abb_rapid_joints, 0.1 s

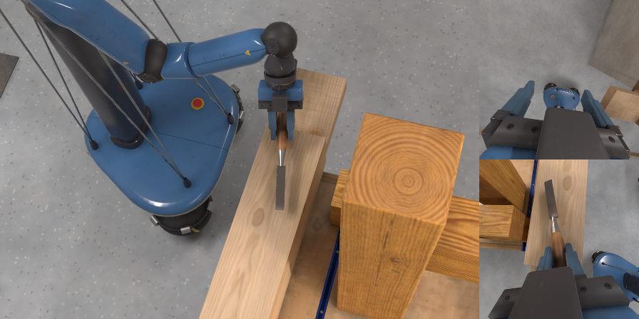R joints -10 21 96 -36 -110 71, 567 -258 186, 13 -54 -83, -97 -23 0, 27. L joints 0 47 71 1 -114 4, 681 216 252, 6 -1 -100, 7 -100 2, 94. Torso joints 819. Camera 845 -907 1637, -22 35 -91, 95 30 -11
T_ROB_R: MoveAbsJ [-9.8,21.2,96.3,-36.5,-110.4,71.0], vmax, fine, tool0;
T_ROB_R: g_MoveTo 26.8;
T_ROB_L: MoveAbsJ [0.3,46.7,70.9,0.7,-114.2,4.0], vmax, fine, tool0;
T_ROB_L: g_MoveTo 94.0;
Set_torso [818.9];

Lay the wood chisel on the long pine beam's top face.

T_ROB_R: MoveAbsJ [-3.7,22.6,94.0,-36.3,-109.0,70.7], vmax, fine, tool0;
T_ROB_R: g_MoveTo 14.1;
